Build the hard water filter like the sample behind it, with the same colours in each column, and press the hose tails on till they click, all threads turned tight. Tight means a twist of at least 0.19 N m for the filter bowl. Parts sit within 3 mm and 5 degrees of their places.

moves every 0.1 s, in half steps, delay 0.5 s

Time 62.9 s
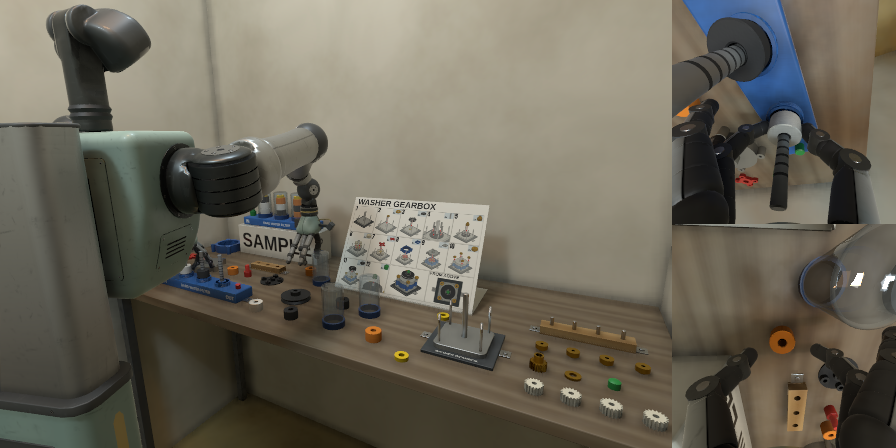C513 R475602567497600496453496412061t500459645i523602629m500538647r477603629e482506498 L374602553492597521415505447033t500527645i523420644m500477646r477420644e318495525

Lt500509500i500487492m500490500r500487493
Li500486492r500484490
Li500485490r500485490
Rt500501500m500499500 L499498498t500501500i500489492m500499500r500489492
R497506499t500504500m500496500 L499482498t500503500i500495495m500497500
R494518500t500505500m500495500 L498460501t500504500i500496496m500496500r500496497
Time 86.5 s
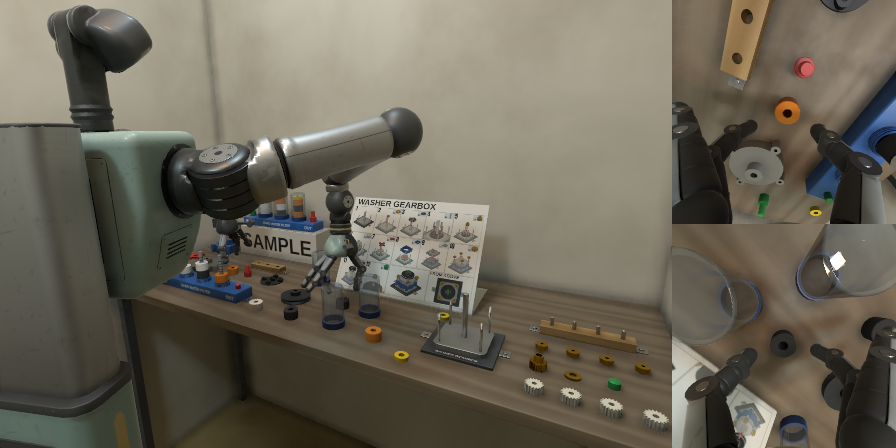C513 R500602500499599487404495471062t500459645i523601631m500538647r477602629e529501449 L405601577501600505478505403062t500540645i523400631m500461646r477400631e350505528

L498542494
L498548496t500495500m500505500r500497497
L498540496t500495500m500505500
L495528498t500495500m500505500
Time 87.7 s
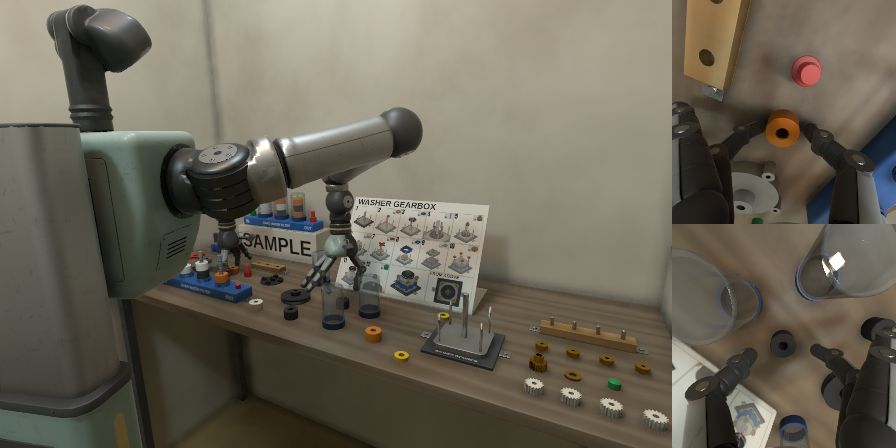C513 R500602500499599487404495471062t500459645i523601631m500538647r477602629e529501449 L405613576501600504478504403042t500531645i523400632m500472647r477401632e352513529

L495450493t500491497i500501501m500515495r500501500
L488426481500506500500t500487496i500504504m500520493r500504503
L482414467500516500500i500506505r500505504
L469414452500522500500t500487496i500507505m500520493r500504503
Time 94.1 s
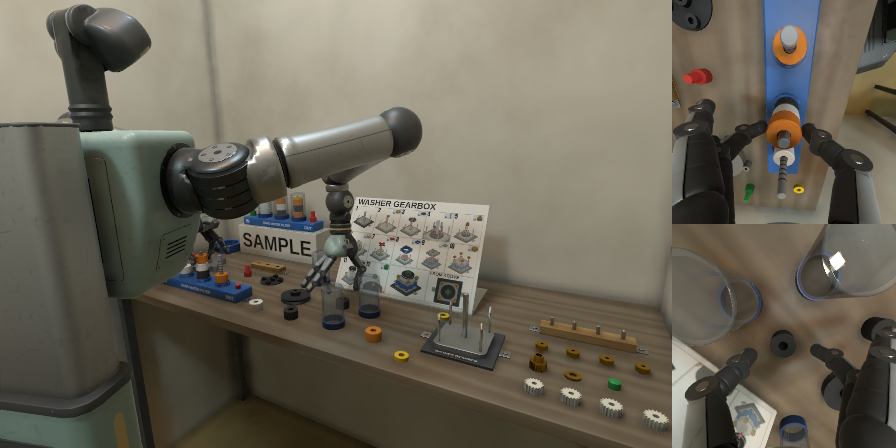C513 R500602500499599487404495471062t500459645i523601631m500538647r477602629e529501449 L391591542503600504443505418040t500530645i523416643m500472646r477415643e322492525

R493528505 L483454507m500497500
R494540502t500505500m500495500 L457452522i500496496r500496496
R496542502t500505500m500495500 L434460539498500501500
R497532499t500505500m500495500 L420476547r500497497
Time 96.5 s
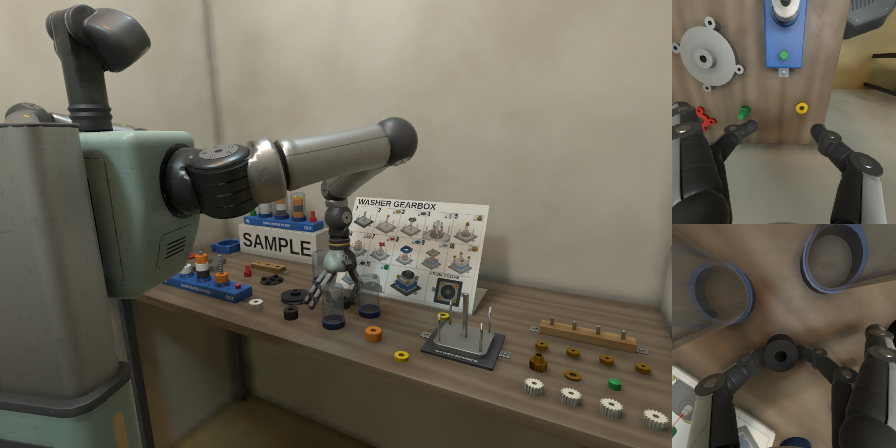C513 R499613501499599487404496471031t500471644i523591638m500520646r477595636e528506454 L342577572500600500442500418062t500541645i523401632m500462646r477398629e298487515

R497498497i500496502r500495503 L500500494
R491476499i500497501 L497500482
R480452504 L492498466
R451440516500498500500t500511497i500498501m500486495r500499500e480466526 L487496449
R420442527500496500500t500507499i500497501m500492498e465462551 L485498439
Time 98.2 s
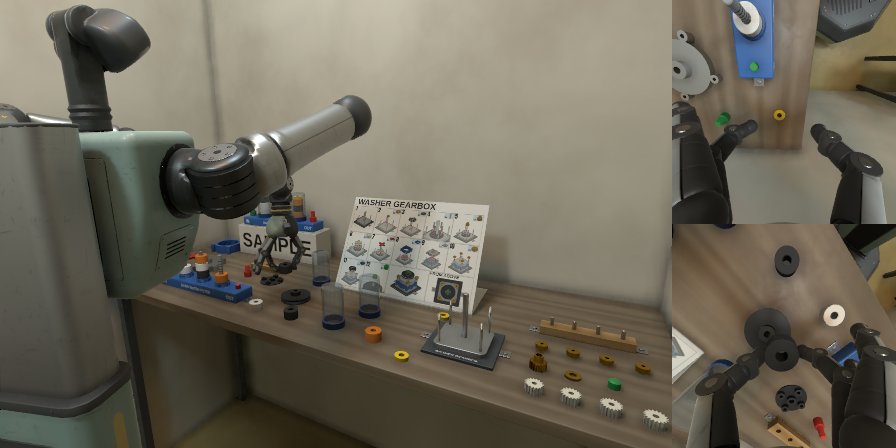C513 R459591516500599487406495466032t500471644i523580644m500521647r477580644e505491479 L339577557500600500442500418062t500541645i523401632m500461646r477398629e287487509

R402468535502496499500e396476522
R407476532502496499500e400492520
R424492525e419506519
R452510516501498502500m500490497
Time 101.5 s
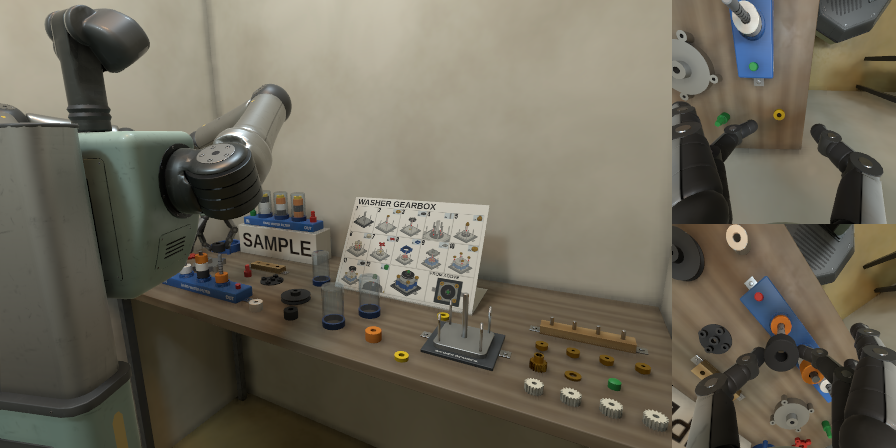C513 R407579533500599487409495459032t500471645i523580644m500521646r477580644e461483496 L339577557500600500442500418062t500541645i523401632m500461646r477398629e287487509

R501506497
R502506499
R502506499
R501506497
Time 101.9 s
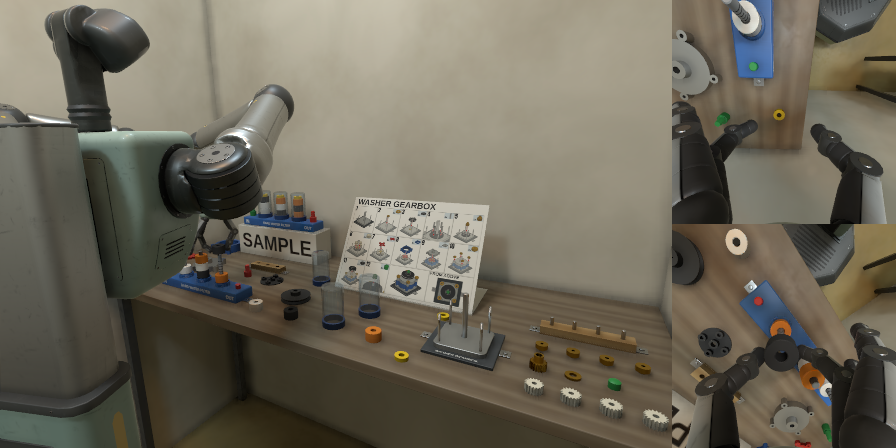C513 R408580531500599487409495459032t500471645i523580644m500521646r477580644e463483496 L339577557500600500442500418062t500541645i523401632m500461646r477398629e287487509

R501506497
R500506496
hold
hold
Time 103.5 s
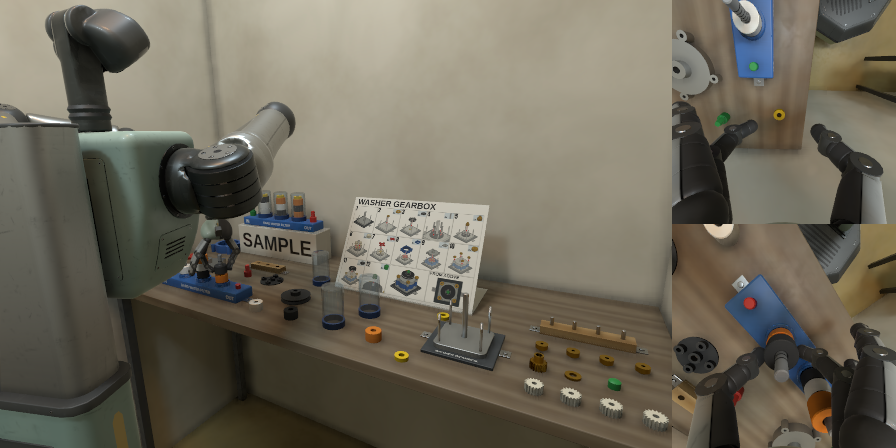C513 R408596531500599487409495459032t500471645i523580644m500521646r477580644e462493500 L339577557500600500442500418062t500541645i523401632m500461646r477398629e287487509

R502500499500498500500t500502499m500497499
Rt500499500i500501500m500501500r500501500
R501500497500498500500
Rt500499500m500501500
Rt500498500
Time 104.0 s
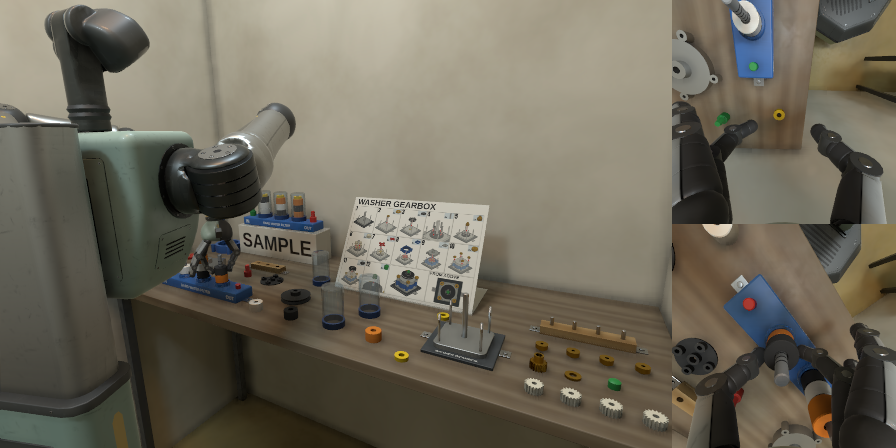C513 R408596531500599487409495459032t500471645i523579644m500521646r477579644e462493500 L339577557500600500442500418062t500541645i523401632m500461646r477398629e287487509

Rt500496500m500503500
Rt500493500i500507496m500508500r500507496
Rt500491500i500514492m500512500r500514492
Ri500514492r500515491
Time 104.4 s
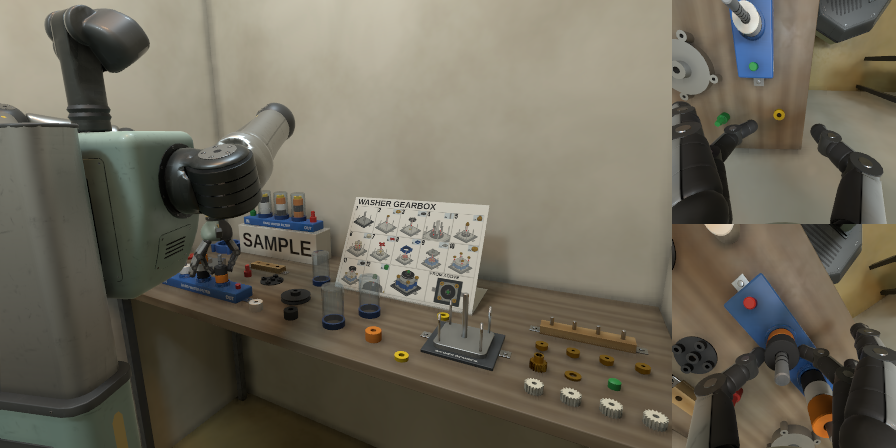C513 R408597531501599487409495458035t500470644i523580644m500523647r477580644e462493500 L339577557500600500442500418062t500541645i523401632m500461646r477398629e287487509

Rt500496500i500513491r500513491
R501496497t500499500i500509493r500509492
R503478497t500501500i500504496r500507494e496484495
R503454497i500504497e500468489
R510430498501496502500i500504497
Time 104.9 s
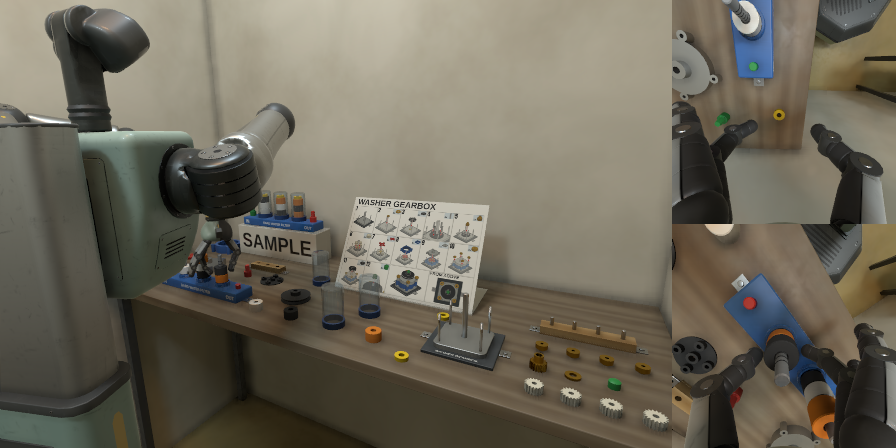C513 R408597531501599487410495458044t500466645i523583642m500528647r477583643e462493500 L339577557500600500442500418062t500541645i523401632m500461646r477398629e287487509

R522416495501490502500r500501499
R547420493501480502500
R572434490502470504500i500501499
R590452486502466506500
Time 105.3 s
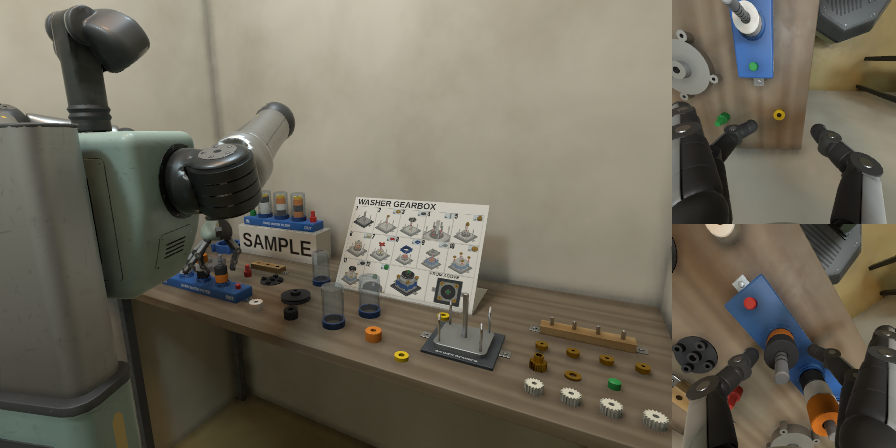C513 R408595531501599487410495458056t500461644i523599633m500535647r477600631e462492499 L339577557500600500442500418062t500541645i523401632m500461646r477398629e287487509

R598472485503466503500e567468457
R602482485503466503500e564474456
R605488486503466503500e563482454
R604490484503468501500e561488455
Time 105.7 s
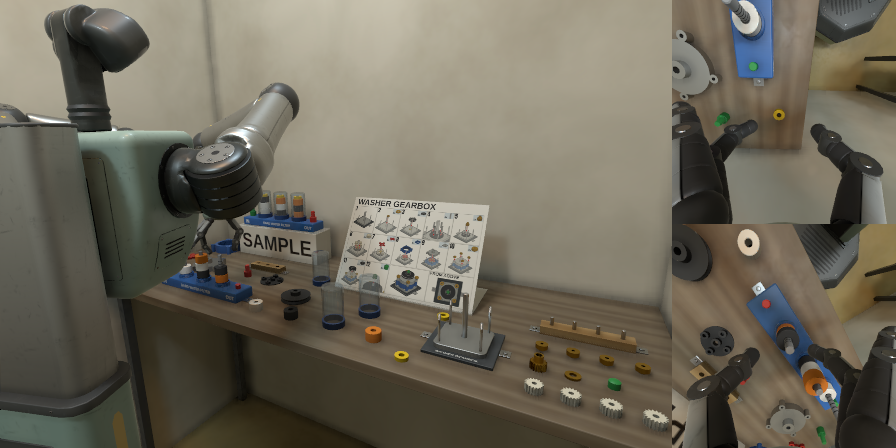C513 R413579530501599488413495450056t500462645i523601630m500535647r477602629e467481494 L339577557500600500442500418062t500541645i523401632m500461646r477398629e287487509

R606490484503466501500e558488452
R604490484501466502500
R602490485501466502500e555504455
R604488484503466503500e561514455
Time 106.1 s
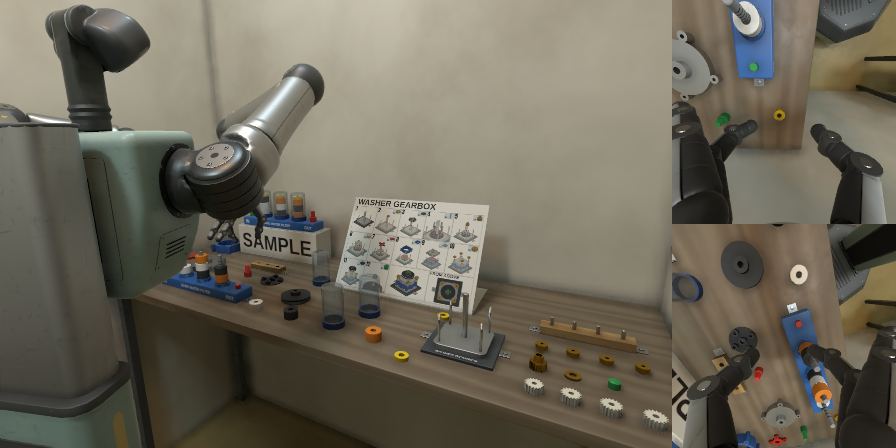C513 R434571528500600491430494429056t500462645i523601631m500535647r477602629e483473484 L339577557500600500442500419062t500541645i523401632m500461646r477398629e287487509

R602490485503466501500e554512453
R604490484504466500500e541504453
R601490483504466500500
R601488483503466501500
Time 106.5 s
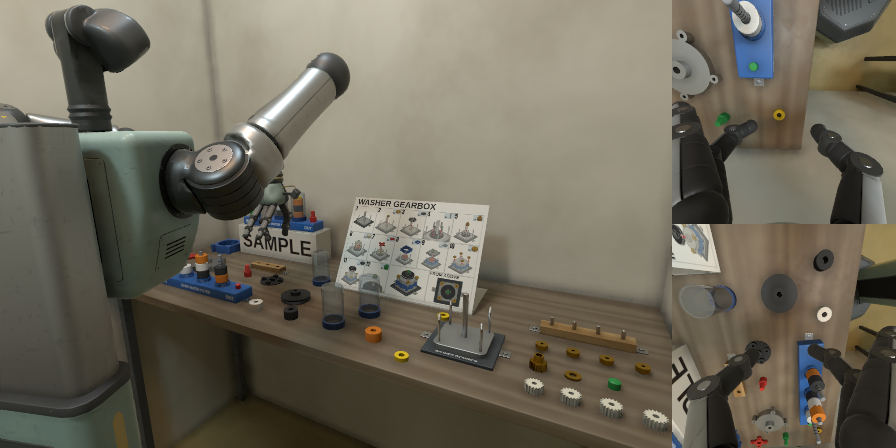C513 R456569525500600493450494414056t500462645i523601631m500535647r477602629e497470472 L339577557500600500442500418062t500541645i523401632m500461646r477398629e287487509

R602488485502466499500
R600490486502466499500e529516466
R596490486502466499500e529520471
R583492487502472499500e520514476
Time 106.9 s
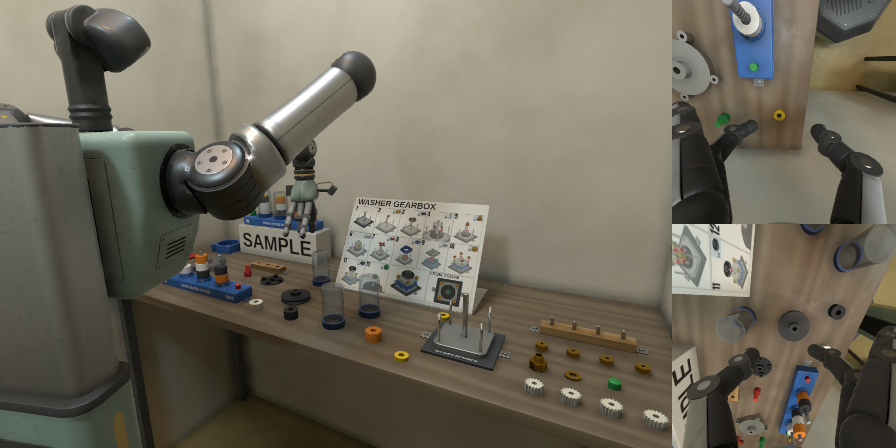C513 R479567523500600496474496403056t500462645i523601631m500535647r477602629e510472461 L339577557500600500442500418062t500541645i523401632m500461646r477398629e287487509

R559494490502480499500e509504485
R530496494502488499500
R507496497
hold
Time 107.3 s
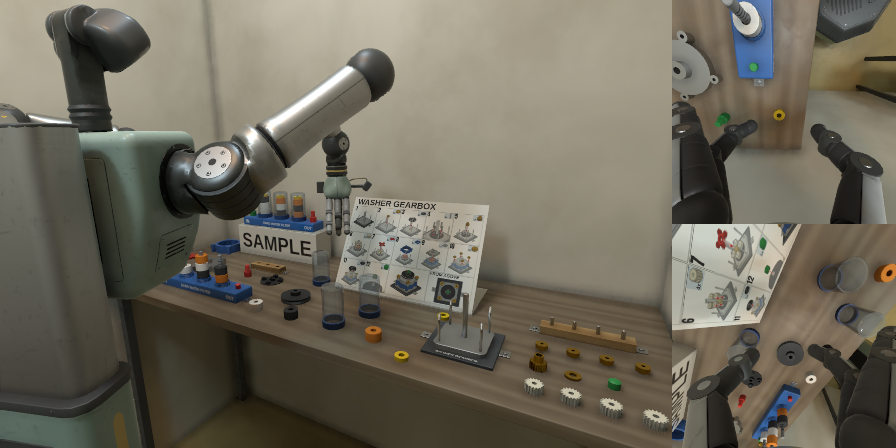C513 R501565520499600498500498400056t500462645i523601631m500535647r477602629e517474450 L339577557500600500442500418062t500541645i523401632m500461646r477398629e287487509

hold
R499498498
hold
hold
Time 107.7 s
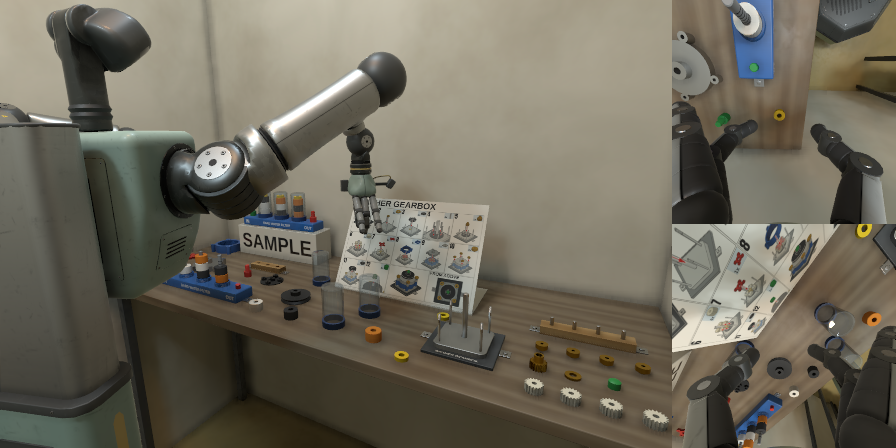C513 R515564518499600500516500401056t500462645i523601631m500535647r477602629e521476445 L340576557500600500442500418062t500541645i523401632m500461646r477398629e287487509

R497498499
hold
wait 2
R499494498 L499496498
R499484498e496486506 L499486498e503486501
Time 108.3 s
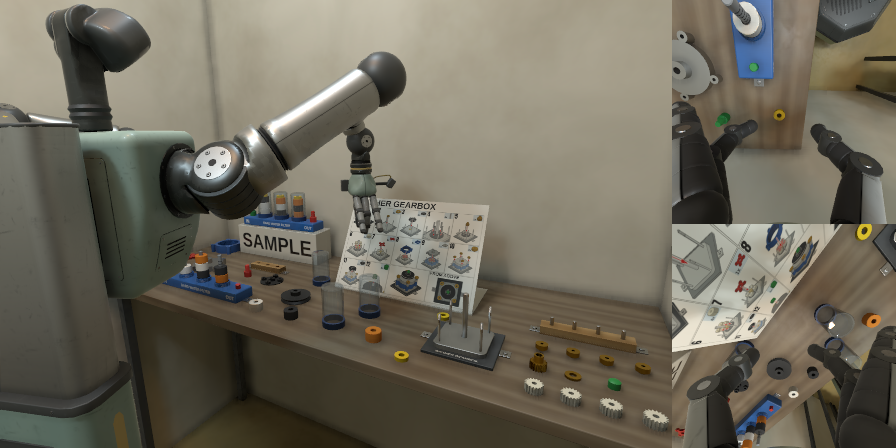C513 R515564518499600500516500401056t500462645i523601631m500535647r477602629e521476445 L339577557500600500442500418062t500541645i523401632m500461646r477398629e287487509

R499470498e496470506 L499470498e503468503
R498456496e496460506 L498456496e503458503
R498446496e496454506 L498446496e503456501
R499448498e496454506 L499448498e503456503
R499454498e497456508 L499454498e505456502
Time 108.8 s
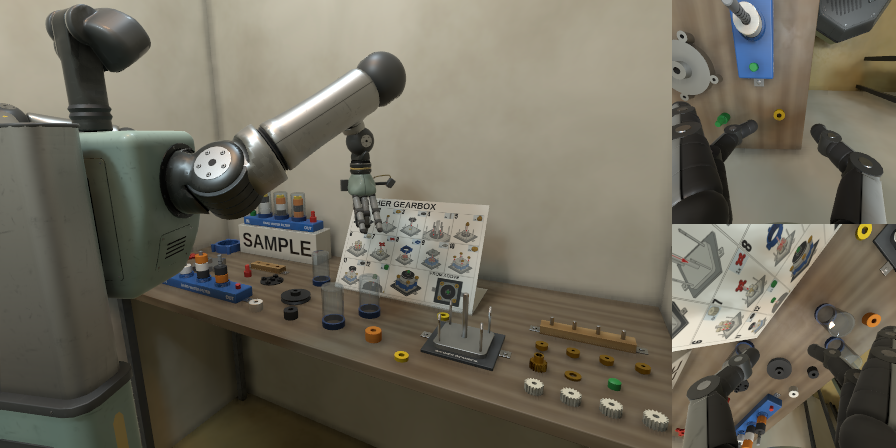C513 R515564518499600500516500401056t500462645i523601631m500535647r477602629e521476446 L339576557500600500442500418062t500541645i523401632m500461646r477398629e287487509

R499460498e497460508 L499462498e505460502
R499460498e499462507 L499460498e503462503
R499458498e499460507 L499458498e503460503
R498458496e499460507 L499458498e503460503
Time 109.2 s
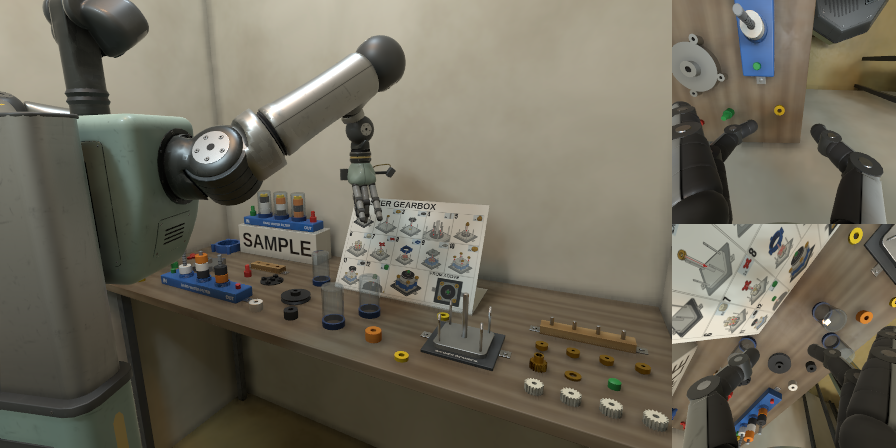C513 R515555518499600500516500401056t500462645i523601631m500535647r477602629e520468445 L339567557500600500442500419062t500541645i523401632m500461646r477398629e287479508

R498464496e499462507 L499466498e504464505
R499476498e499468509 L499476498e504470505
Re499486509
hold
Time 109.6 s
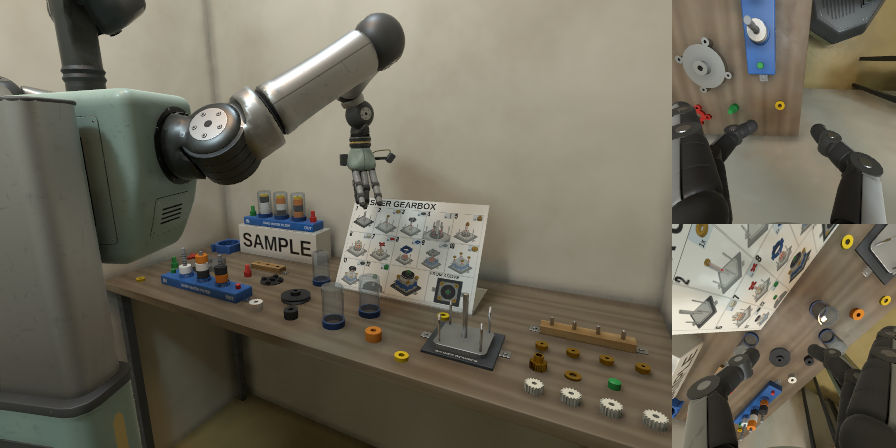C513 R515546518500600500516500401056t500462645i523601631m500535647r477602629e520459445 L339558557500600500442500418062t500541645i523401632m500461646r477398629e287470508

hold
hold
hold
B499499499
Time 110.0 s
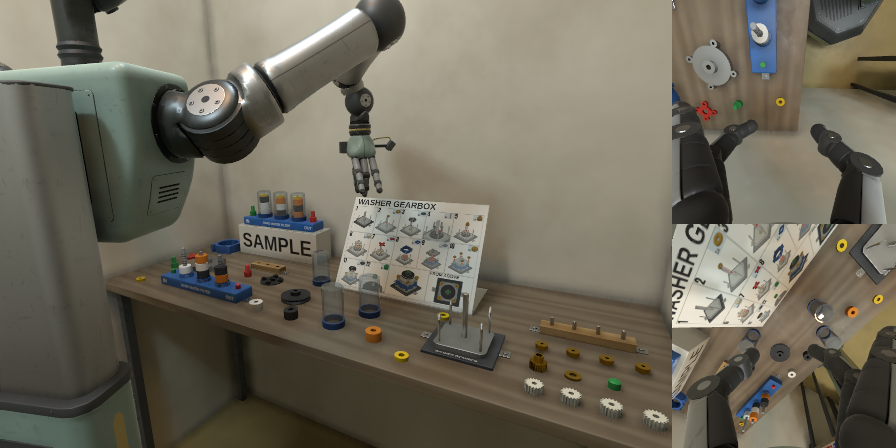C513 R515538518499600500516500401056t500462645i523601631m500535647r477602629e520450445 L339551557500600500442500418062t500541645i523401632m500461646r477398629e287461509

B496493493
B489483482
L506494493 B482472471
R512500486 B476462463
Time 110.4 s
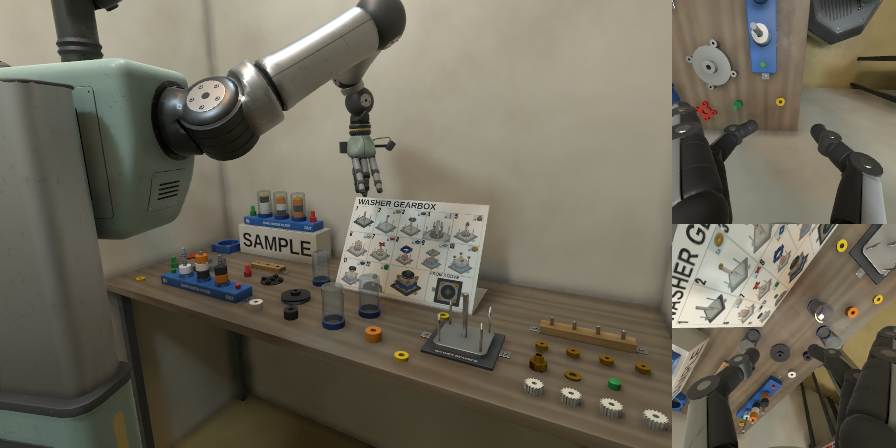C513 R515538519500600500516500401056t500462645i523601631m500535647r477602629e520450446 L339551558500600500442500418062t500541645i523401632m500461646r477398629e288461509

B471455455
B467451450
B466449447
B466449447
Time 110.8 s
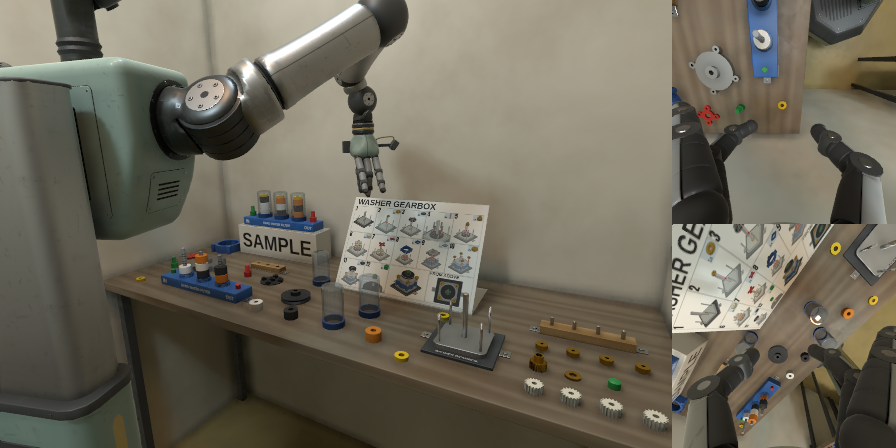C513 R519538514500600499514499401056t500462645i523601631m500535647r477602629e524450439 L344552557501600499440500420062t500541645i523401632m500461646r477398629e293461508

B468452449
B471457455
B475462461
B480469468
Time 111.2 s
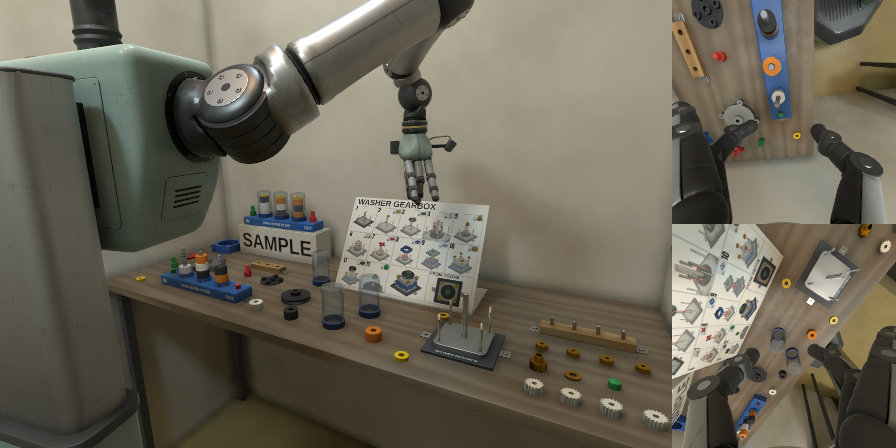C513 R549538477499600500500500400056t500462645i523601631m500535647r477602629e542450403 L381550543500600500430500429062t500541645i523401632m500461646r477398629e322461504

B487479478
B494490489
hold
hold
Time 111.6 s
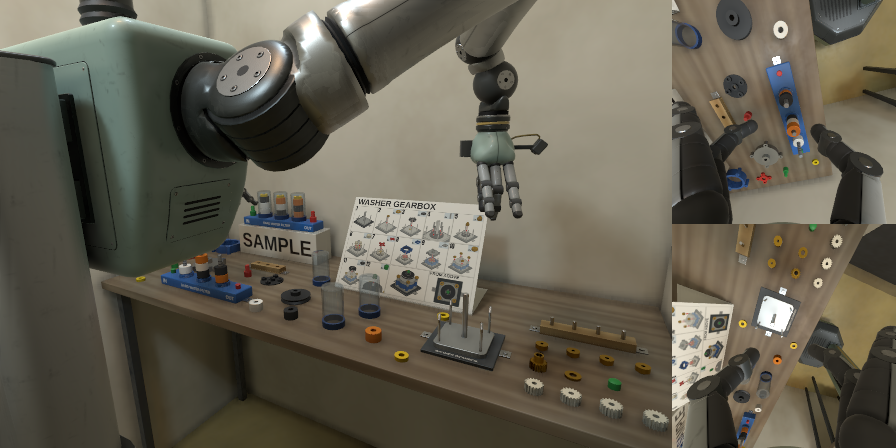C513 R574538432499600501485500401056t500462645i523601631m500535647r477602629e556450362 L419550523500600500420500440062t500541645i523401632m500461646r477398629e354461494

hold
hold
hold
hold
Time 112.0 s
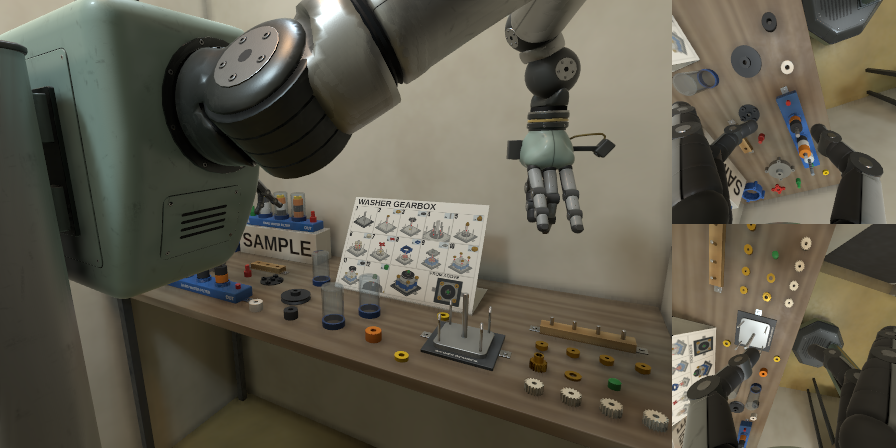C513 R583538410499600501478501402056t500462645i523601631m500535647r477602629e560450342 L435550512499600500416500446062t500541645i523401632m500461646r477398629e368461488

hold
hold
hold
hold
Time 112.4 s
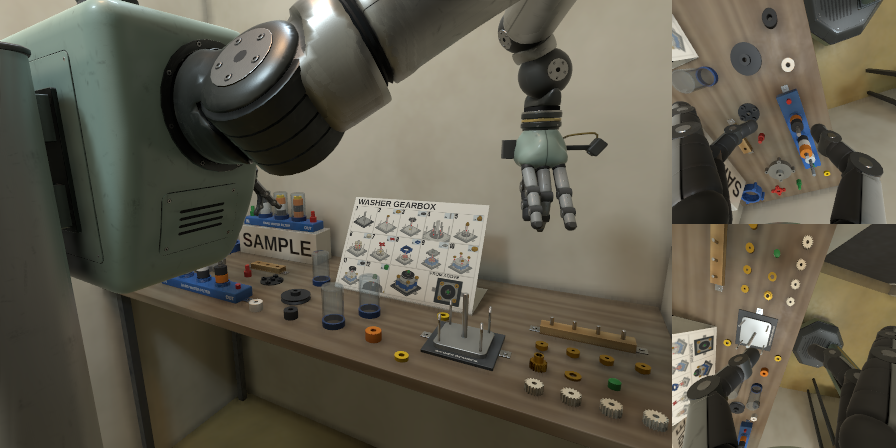C513 R582538412500600500478500402056t500462645i523601631m500535647r477602629e560450342 L434551514500600500416500446062t500541645i523401632m500461646r477398629e368461488

hold
hold
hold
hold
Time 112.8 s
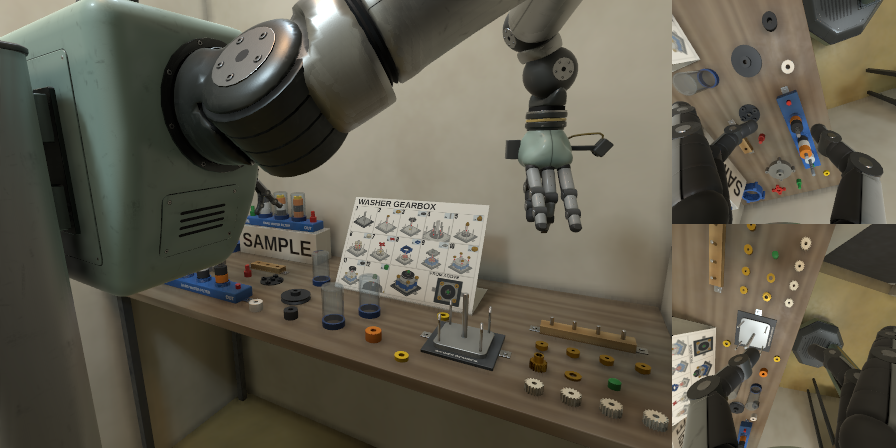C513 R582538411499600500478500402056t500462645i523601631m500535647r477602629e560450342 L434551513500600500416500446062t500541645i523401632m500461646r477398629e368461488

L501500497
L518508486
L540518470
L559530456
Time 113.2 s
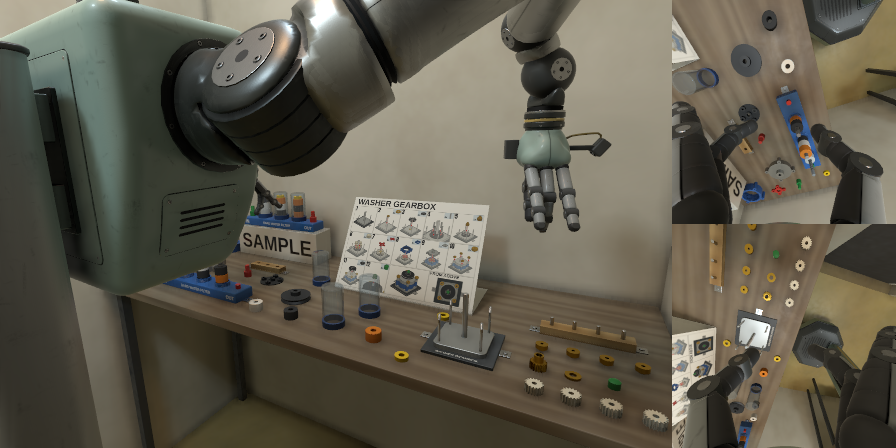C513 R582538411500600500478500402056t500462645i523601631m500535647r477602629e560450342 L434551513500600500416500446062t500541645i523401632m500461646r477398629e368461488

L573536446501500497500
L577540441e572508511
L578538443
L576538444
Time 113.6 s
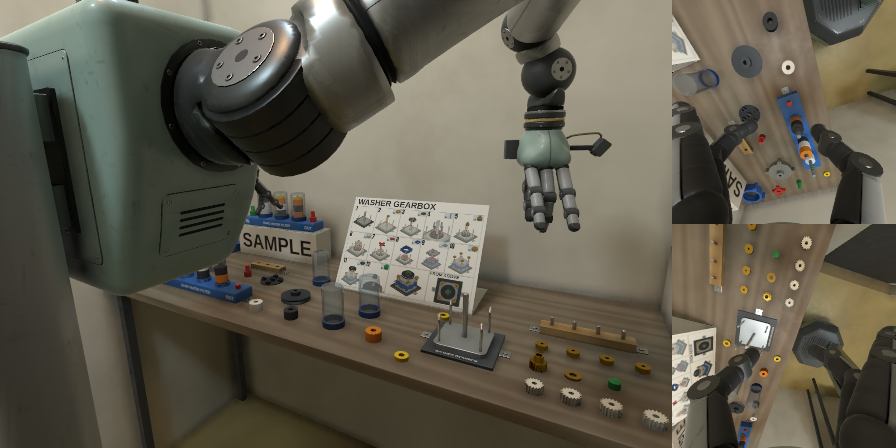C513 R582538411500600500478500402056t500462645i523601631m500535647r477602629e560450342 L436551512500600500416500446062t500541645i523401632m500461646r477398629e369461488

L576538442501500497500
L576538444e582520498
L576538444501500497500e586520492
L574536445e584524489
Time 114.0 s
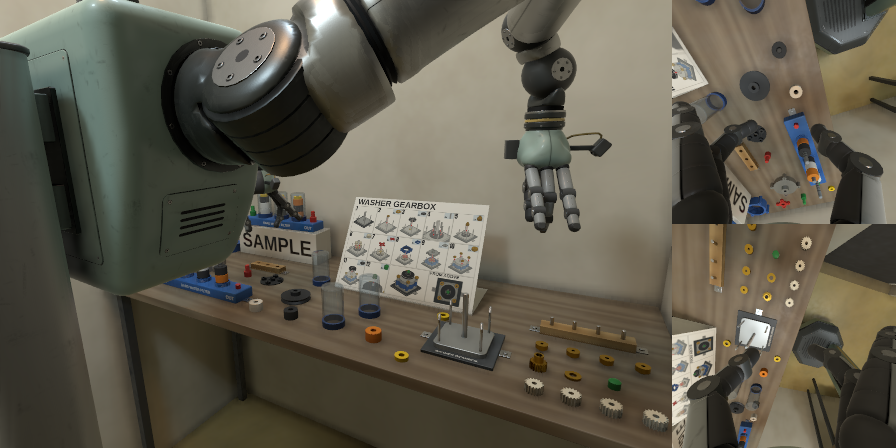C513 R582538411500600500478500402056t500462645i523601631m500535647r477602629e560450342 L451559502500600500416501446062t500541645i523401632m500461646r477398629e382463491

L574538445501502497500e585530486
L574538445e583530480
L576538444501500497500e586530473
L574536445501500497500
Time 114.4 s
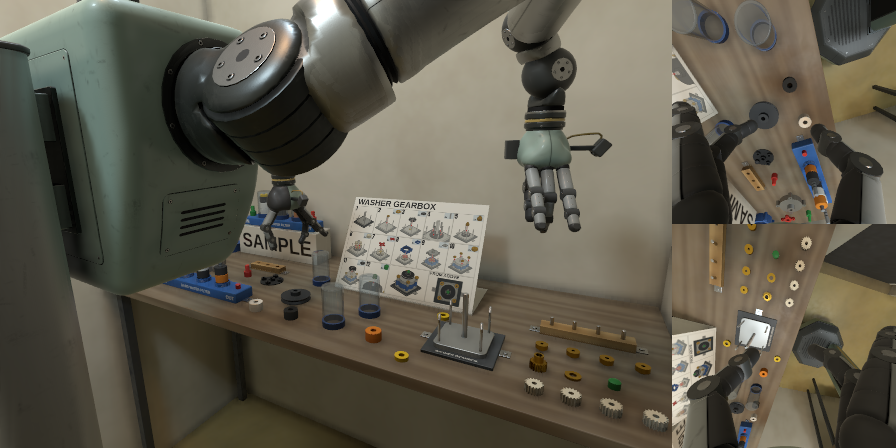C513 R582538411500600500478500402056t500462645i523601631m500535647r477602629e560450342 L468568490501600501416501446062t500541645i523401632m500461646r477398629e400467491

L574536445
L573540446501500497500
L571542446
L568550450501500497500e570542451
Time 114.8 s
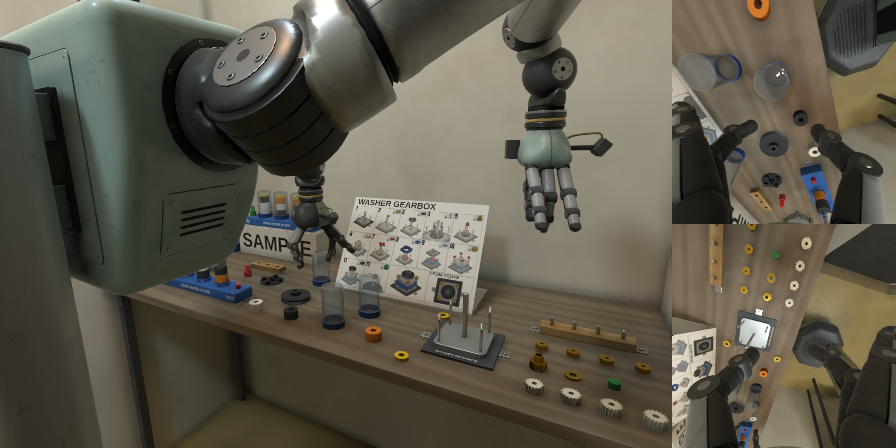C513 R582538411500600500478500402056t500462645i523601631m500535647r477602629e560450342 L486577478502600502415502447062t500541645i523401632m500461646r477398629e419473488

L561558455e564544451
L540554470501500497500e545546462
L517546484e525538477
L502526495501502497500
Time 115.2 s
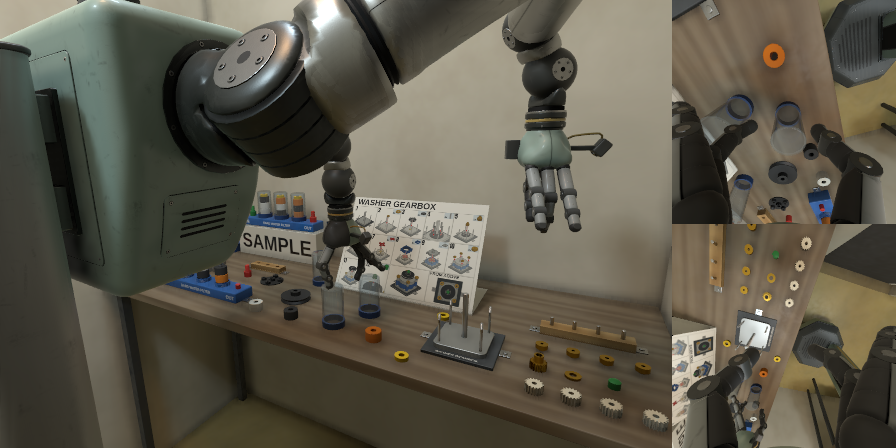C513 R582538411500600500478500402056t500462645i523601631m500535647r477602629e560450342 L503585466502600502416503447062t500541645i523401632m500461646r477398629e437481480

hold
hold
hold
L497512497t500498500i500496497m500502500
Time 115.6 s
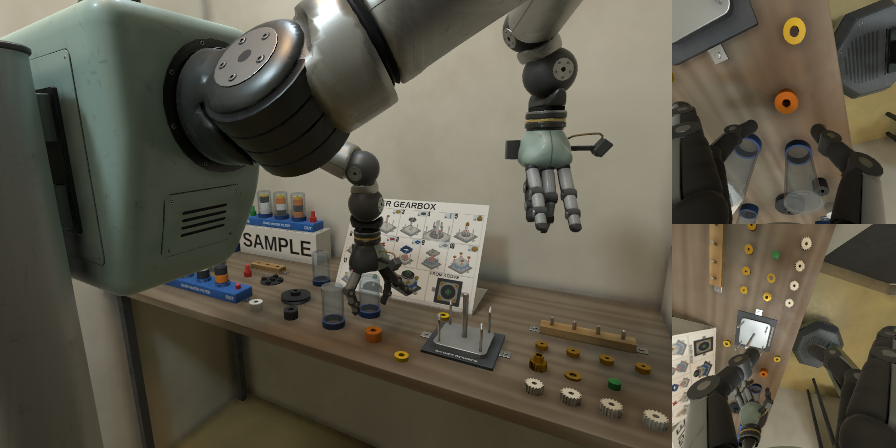C513 R583538411499600500478500402056t500462645i523601631m500535647r477602629e560450342 L516597457503600502416504446062t500541645i523401632m500461646r477398629e450490470

L496526495t500495500m500505500
L495542493e502548495
L496548495t500495500m500505500
L496540500t500495500m500505500
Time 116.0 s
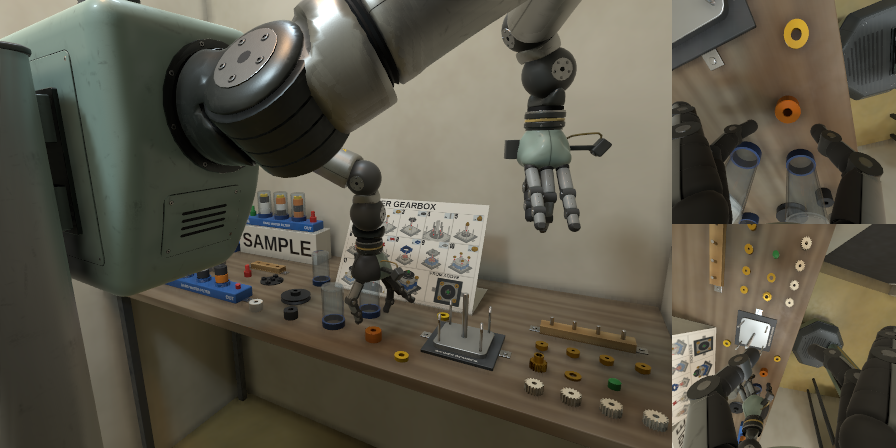C513 R582538411500600500478500402056t500462645i523601631m500535647r477602629e560450342 L517601456504600503415505447062t500541645i523401632m500461646r477398629e451493469

L496528500m500505500
L497512499t500495500m500505500
Lt500496500m500505500
L497498499t500495500m500505500
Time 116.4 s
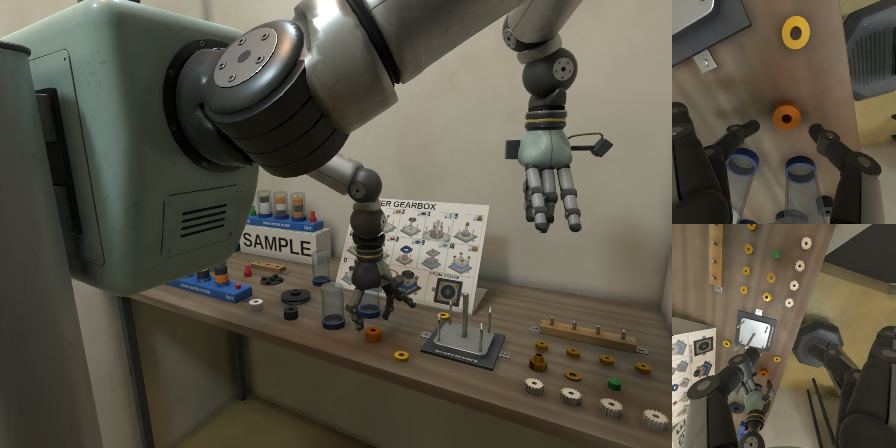C513 R583538411499600500478500402056t500462645i523601631m500535647r477602629e560450342 L517607455504600503415505447055t500538645i523398630m500465646r477398629e451498468

Lt500496500m500505500
Lt500496500m500505500
Lt500496500m500505500
L497494499t500496500m500505500
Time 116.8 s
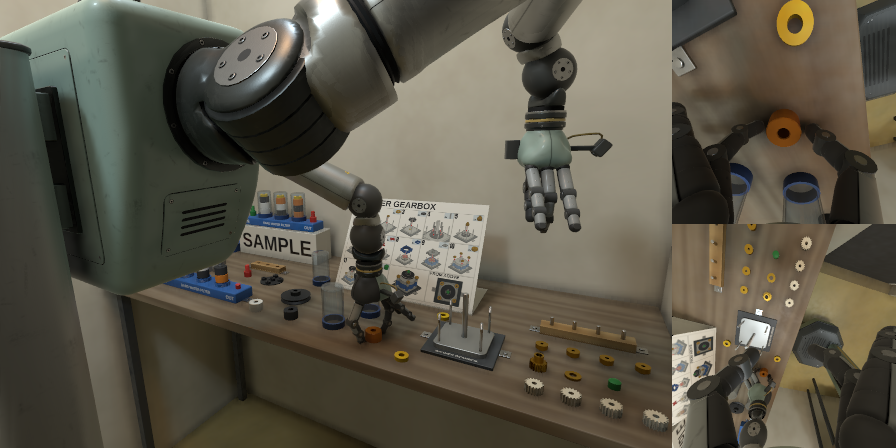C513 R582538411500600500478500402056t500462645i523601631m500535647r477602629e560450342 L516613455504600502415504447046t500534645i523397629m500470647r477398629e452503467

L497474499t500497500i500501501m500505499
L497448499t500493498i500504503m500512496r500504504
L494422502500498500500t500488496i500506505m500519492r500506505
L491402504t500487496i500506505m500519493r500506505e486438519
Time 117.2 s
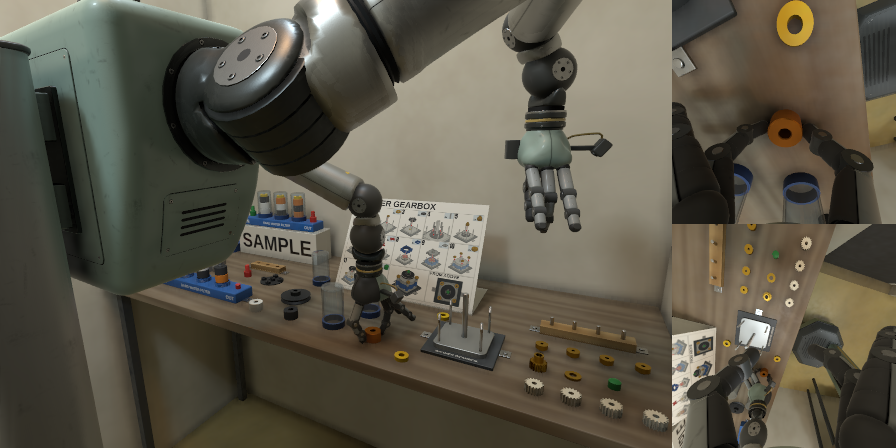C513 R582538411499600500478500402056t500462645i523601631m500535647r477602629e560450342 L516613455504600502415505447036t500529645i523397629m500476647r477398629e452503467

L476402515t500486496i500506505m500519493r500506505e475432523
L458410529i500506505r500506505
L439434541i500507505r500507505
L425454553i500507505
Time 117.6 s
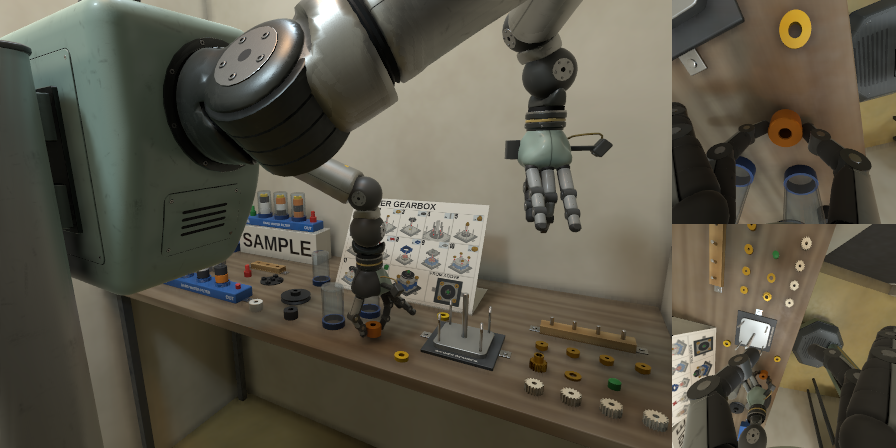C513 R583538411499600500478500402056t500462645i523601631m500535647r477602629e560450342 L516608455504600503415505447033t500528645i523399630m500477647r477398630e451500469

L416474559i500504503e424478547
L416486559i500503502r500505503e424480541
L414492560i500501500r500505503
L414492560
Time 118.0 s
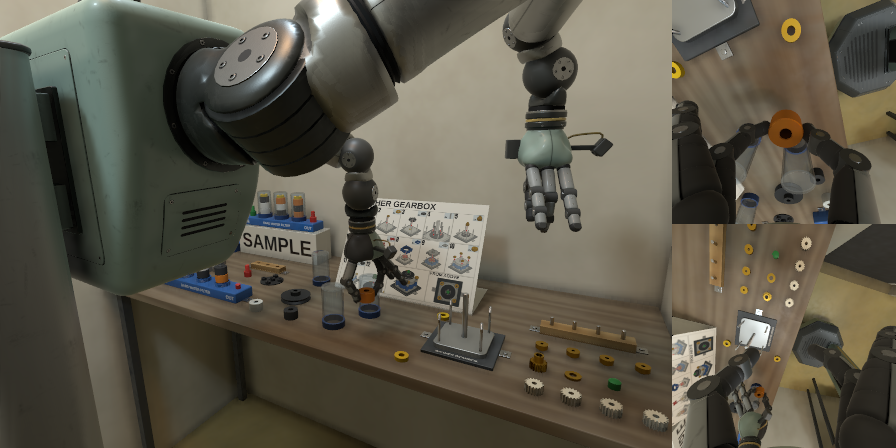C513 R583538411499600500478500402056t500462645i523601631m500535647r477602629e560450342 L512588458504600503416505447031t500527645i523406636m500478646r477405636e444486475

L413494561i500501500r500504502
L411494561i500504502e416490522
L413492561i500506503r500503501e420490516
L414492558i500506503r500503501e420494512
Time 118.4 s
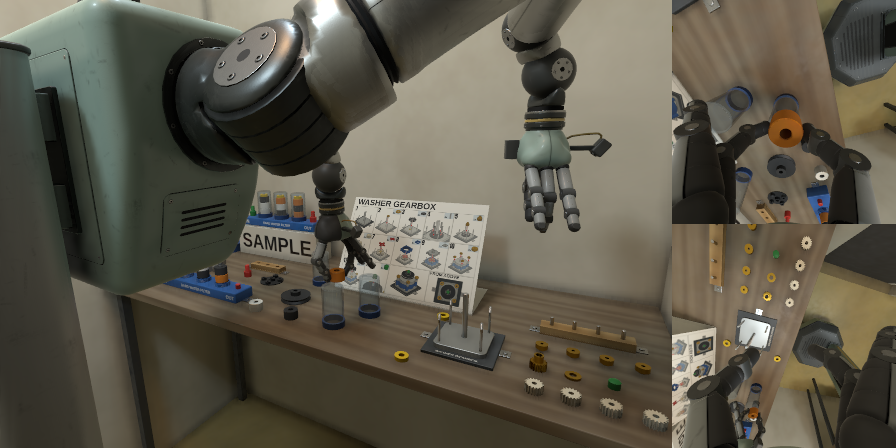C513 R582538411499600500478500402056t500462645i523601631m500535647r477602629e560450342 L494581471505600503416505447031t500527645i523411640m500478646r477411640e426480486

L411492561e414494508
L411494561i500504502r500504502
L413492561501500502500
L412492559
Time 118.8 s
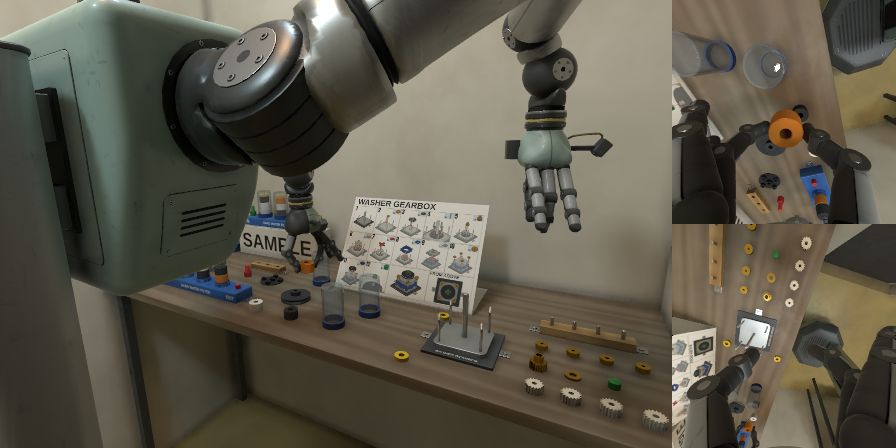C513 R582538411499600500478500402056t500462645i523601631m500535647r477602629e560450342 L476580484505600503416505447031t500527645i523414641m500478646r477417643e406478493

L414492560e432498492
L411492561e434498488
L413492561e438502487
L414492560e444504486
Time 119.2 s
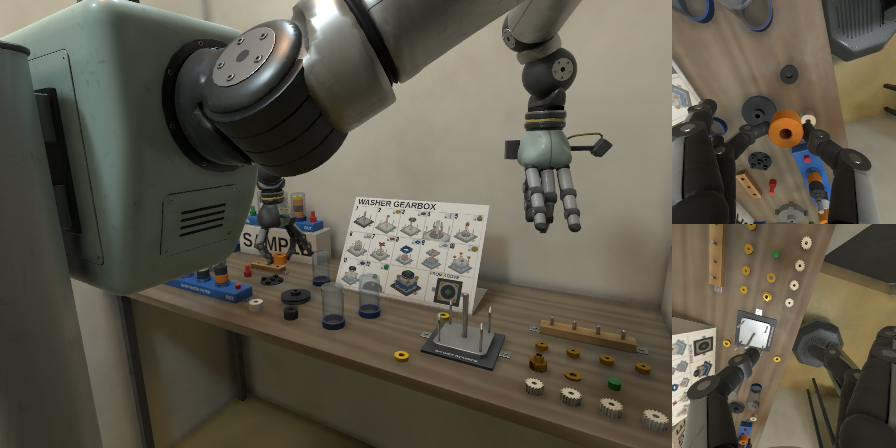C513 R582538411499600500478500402056t500462645i523601631m500535647r477602629e560450342 L457578498505600503416506447031t500527645i523420644m500478646r477420644e387476495

L413492561e451504486
L414492558
L414496558
L419504556
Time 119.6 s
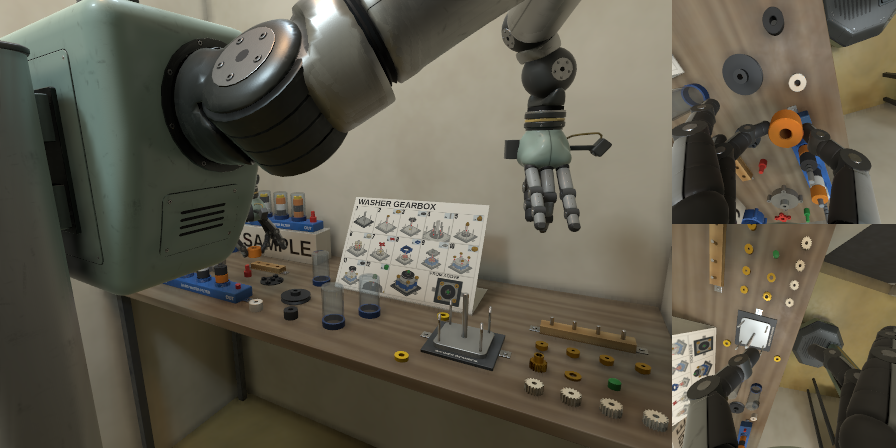C513 R582538411499600500478500402056t500462645i523601631m500535647r477602629e560450342 L438577511504600503415505447031t500527645i523421645m500478646r477423645e369476493

L437516542
L457522527
L480514510
hold
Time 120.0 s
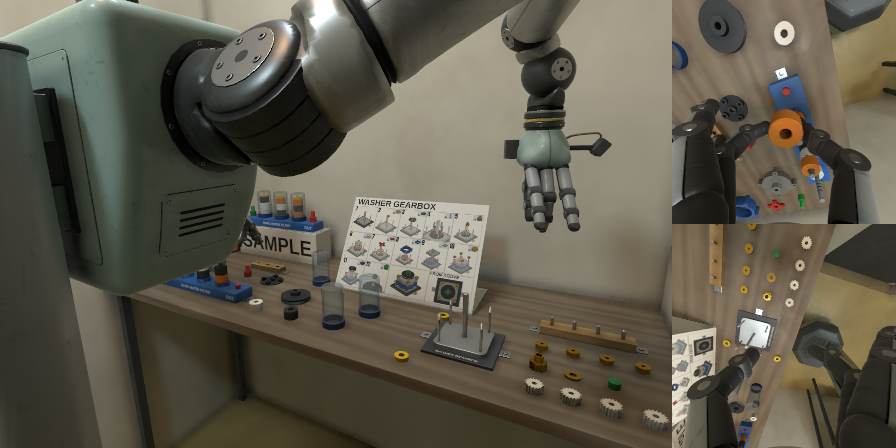C513 R582538411500600500478500402056t500462645i523601631m500535647r477602629e560450342 L419575525504600503416505447031t500527645i523421645m500478646r477423646e356478489

hold
hold
hold
hold
